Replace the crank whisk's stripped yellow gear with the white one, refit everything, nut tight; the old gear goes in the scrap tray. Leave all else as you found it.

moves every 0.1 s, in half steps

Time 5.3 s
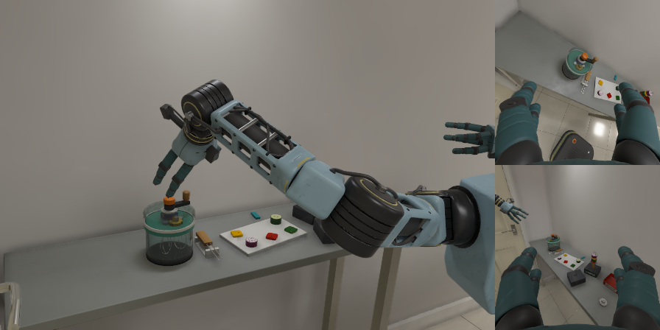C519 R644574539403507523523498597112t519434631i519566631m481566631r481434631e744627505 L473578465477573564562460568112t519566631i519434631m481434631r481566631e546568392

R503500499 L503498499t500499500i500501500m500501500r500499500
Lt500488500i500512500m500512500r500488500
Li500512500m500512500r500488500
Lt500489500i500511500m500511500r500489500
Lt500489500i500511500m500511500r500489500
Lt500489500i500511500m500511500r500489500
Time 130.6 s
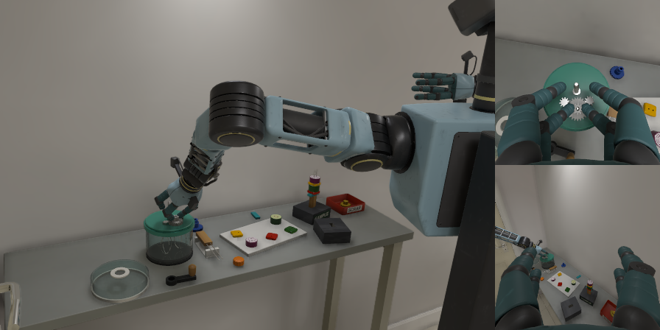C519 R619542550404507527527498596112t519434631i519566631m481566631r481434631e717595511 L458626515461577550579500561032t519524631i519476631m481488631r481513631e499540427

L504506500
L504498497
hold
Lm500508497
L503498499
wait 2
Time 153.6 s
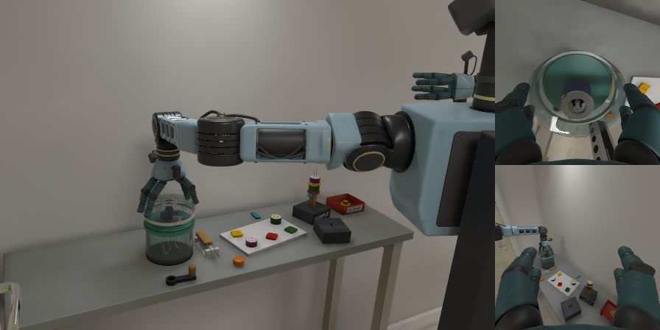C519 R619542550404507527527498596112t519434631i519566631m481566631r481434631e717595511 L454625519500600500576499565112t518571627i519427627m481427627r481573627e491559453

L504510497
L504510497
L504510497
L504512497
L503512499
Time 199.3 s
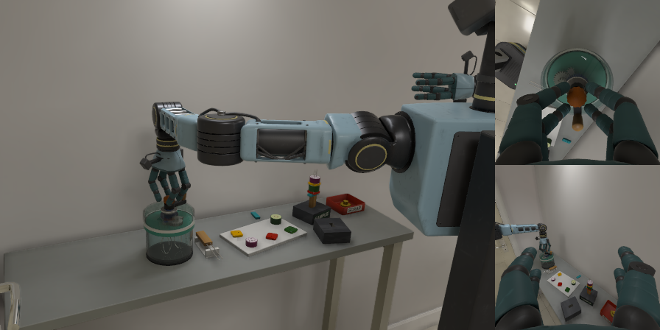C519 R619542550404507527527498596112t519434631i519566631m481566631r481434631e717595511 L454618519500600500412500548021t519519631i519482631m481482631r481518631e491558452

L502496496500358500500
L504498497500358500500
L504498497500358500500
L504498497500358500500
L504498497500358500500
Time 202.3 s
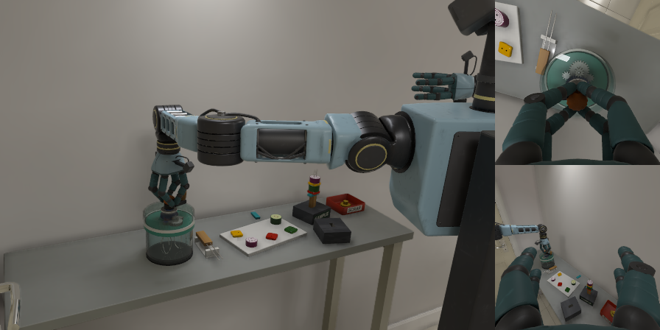C519 R619542550404507527527498596112t519434631i519566631m481566631r481434631e717595511 L454620519500600500425500434000t520507630i519491630m481492629r481507630e491558452

L504498497500632500500
L504498497500614500500
L504498497500592500500
L502498496500576500500
L502498496502570501500
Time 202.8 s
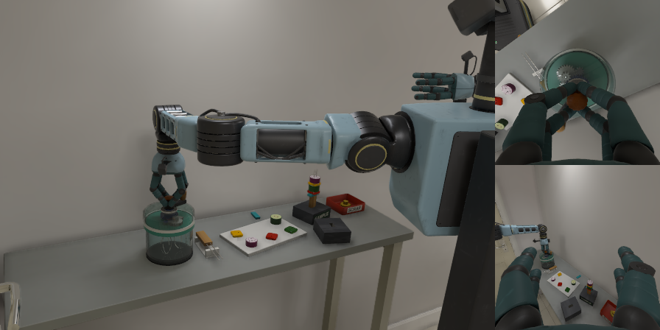C519 R619542550404507527527498596112t519434631i519566631m481566631r481434631e717595511 L454620519500600500400500509000t520507630i519491630m481492629r481507630e491558452

L502498496502568501500
L502498496500564500500
L502498496500552500500
L502498496500538500500
L502498496500528500500t499497499i500506498m500505498r500494497
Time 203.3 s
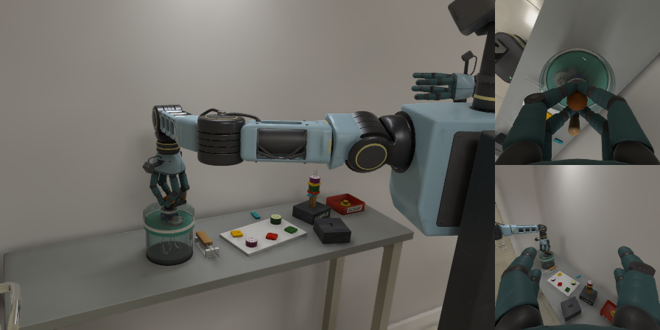C519 R619542550404507527527498596112t519434631i519566631m481566631r481434631e717595511 L454620519500600500413500550000t520506630i519491630m481492629r481507630e491558452

L502498496499524502500t499496499i500507498m500506498r500493497
L502498496500522500500t499495498i500508497m500508497r500492496
L502500496502522501500t499494497i500510495m500509496r500490495
L502500496500522500500i500511495m500510496
L502498496500522500500t499494497r500489495
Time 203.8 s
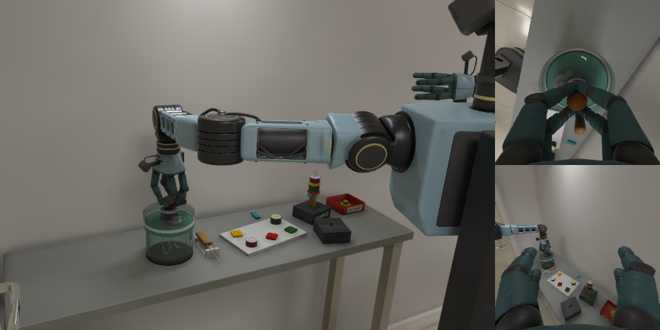C519 R619542550404507527527498596112t519434631i519566631m481566631r481434631e717595511 L454620519500600500423500564000t519506630i519491630m481492630r481507630e491558452

L502498496500522500500
L502498496500522500500
L502498496500522500500t499495498i500508496m500508496r500492496
L502498496500522500500t499494498i500510496m500509496r500490496
L502498496502522501500m500510496
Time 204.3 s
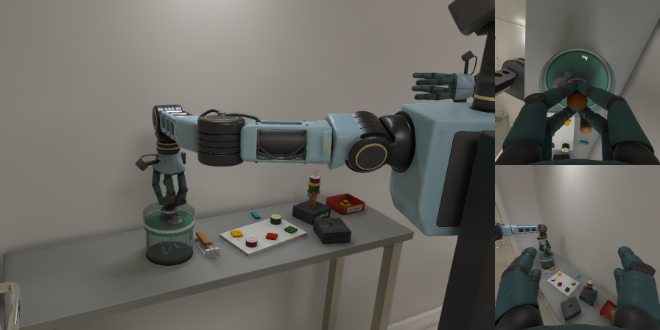C519 R619542550404507527527498596112t519434631i519566631m481566631r481434631e717595511 L454620519501600500435501576000t519507630i519491630m481492630r481507630e491559452

L502498496502524501500
L502498496500524500500r500489495
L502500496500522500500
L502500496500522500500
L502500496499524502500t499496498i500507497m500506497r500493497
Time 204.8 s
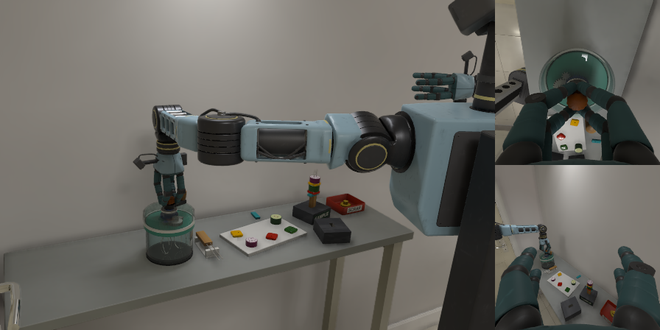C519 R619542550404507527527498596112t519434631i519566631m481566631r481434631e717595511 L454620519501600500449500586000t519506630i519492630m481492630r481506630e491558452

L502498496499538502500t499495498i500508497m500508497r500492496
L502498496500550500500t499494497i500510496m500509496r500490495
L502500496500548500500t499493497i500511495m500510495r500489495
L502500496500538500500
L502498496500528500500t499494498i500509496m500509496r500490496
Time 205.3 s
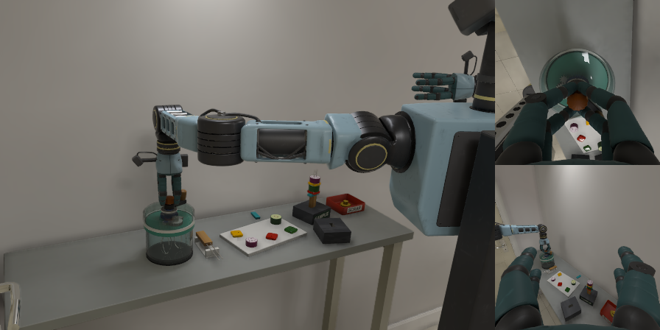C519 R619542550404507527527498596112t519434631i519566631m481566631r481434631e717595511 L454620519500600500475500597000t519507630i519492630m481492630r481507630e491558452

L502498496502524501500t499493497i500510495m500510496r500489495
L502498496502522501500
L502498496500524500500t499494498i500509497m500508497r500491496
L502500496500536500500t499494497i500510496m500510496r500489495
L501500498500552500500t499493497
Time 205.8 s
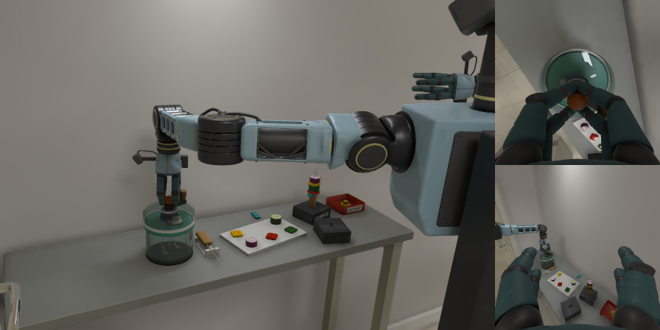C519 R619542550404507527527498596112t519434631i519566631m481566631r481434631e717595511 L454620519500600500496500600000t519506630i519492630m481492630r481507630e491558452

L502500496500564500500t499495498i500507497m500507497r500492497
L502498496500568500500t499495498i500508496m500508497r500491496
L502498496500568500500t499494497i500510495m500509496r500490495
L501500498500568500500t499493497i500511495m500511495r500488494
L502500496500568500500
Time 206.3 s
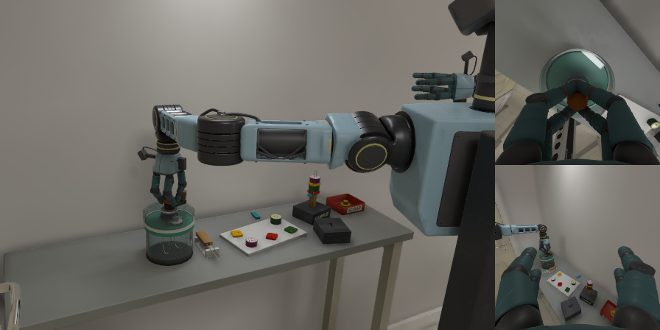C519 R619542550404507527527498596112t519434631i519566631m481566631r481434631e717595511 L454620519500600500544500590000t519506630i519492630m481492630r481507630e491558452

L502498496500564500500t499493497
L501498498502544501500
hold
Lt499494497i500509496m500508496r500490495
L501498498500502500500t499493497i500510496m500510496r500489495
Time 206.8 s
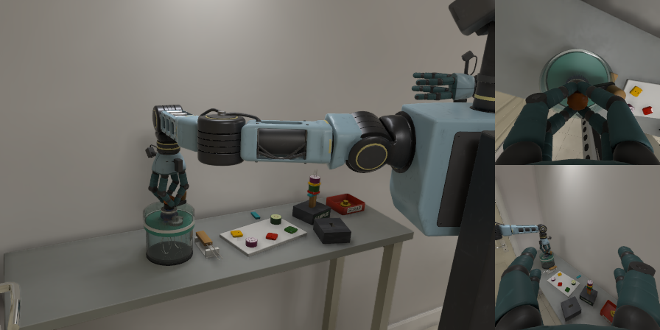C519 R619542550404507527527498596112t519434631i519566631m481566631r481434631e717595511 L454620519500600500568500573000t520506630i519492630m481493630r481507630e491558452

Lt499495498i500507497m500506497r500492496
Li500508497m500508497r500491496
Lt499494498i500510496m500509496r500490496
Lt499493497i500511495m500511495r500488495
L502498496500510500500
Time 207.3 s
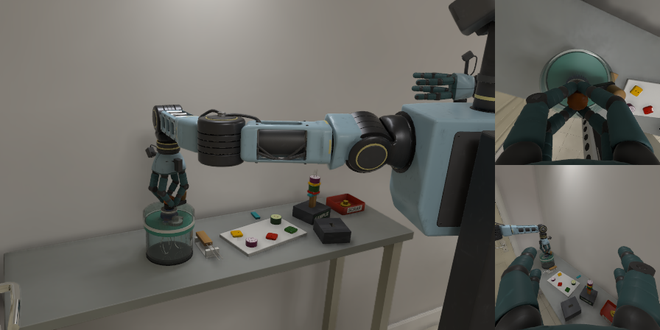C519 R619542550404507527527498596112t519434631i519566631m481566631r481434631e717595511 L454620519500600500569500573000t520506630i519492630m481492630r481507631e491559452

L502498496500522500500t499492497r500488494
L501498498500538500500
L501498498500550500500t499495498i500507497m500507497r500492496
L501498498502556501500t499494497i500509496m500508496r500490495
L502498496502558501500i500510496m500510496r500489495
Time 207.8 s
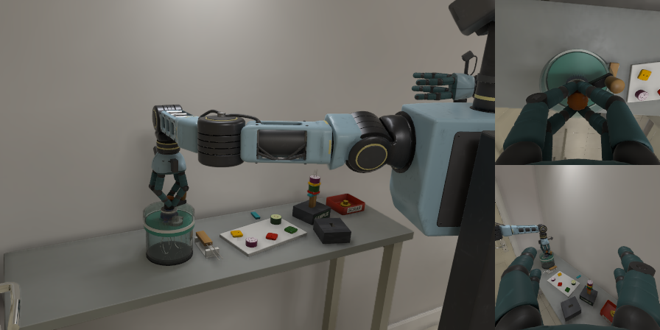C519 R619542550404507527527498596112t519434631i519566631m481566631r481434631e717595511 L454620519500600500588500548000t520506630i519492630m481492630r481507631e491559452

L502498496500558500500t499492497i500511495m500511495r500487494
L501498498500560500500
L503498499500560500500t499495498i500507497m500507497r500492496
L503498499502560501500i500508497m500508497r500491496
L502498496500558500500t499494497i500510496m500509496r500489495
